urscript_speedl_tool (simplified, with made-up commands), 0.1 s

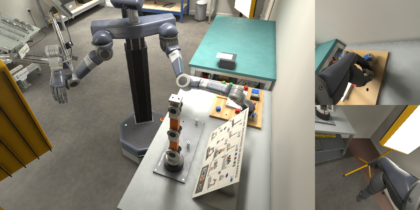R -534 713 899, 0 100 0, 18 0 -98, 96, tips 15 -12 123, 21 106 124, 4 106 125, -13 107 122, -28 104 102. L 511 923 902, 0 100 0, -92 0 -38, 10, tips 15 -33 124, 23 -58 125, 6 -57 126, -10 -40 66, -21 -39 59. Base. Camera 972, -2 67 74, 100 3 0

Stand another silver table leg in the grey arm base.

right: speedl(in_tool([0.000, 0.000, 0.000, 0.00, 0.00, 0.00]), a=5)
right: rq_move(0)
right: set_thumb([0.000, 0.000, 0.000])
right: set_index([0.000, 0.000, 0.000])
right: set_middle([0.000, 0.000, 0.000])
right: set_ring([0.000, 0.000, 0.000])
right: set_little([0.000, 0.000, 0.000])
left: speedl(in_tool([0.000, 0.000, 0.000, 0.00, 0.00, 0.00]), a=5)
left: rq_move(255)
left: set_thumb([0.000, 0.000, 0.000])
left: set_index([0.000, 0.000, 0.000])
left: set_middle([0.000, 0.000, 0.000])
left: set_ring([0.000, 0.000, 0.000])
left: set_little([0.000, 0.000, 0.000])
set_base([0.000, 0.000, 0.00])
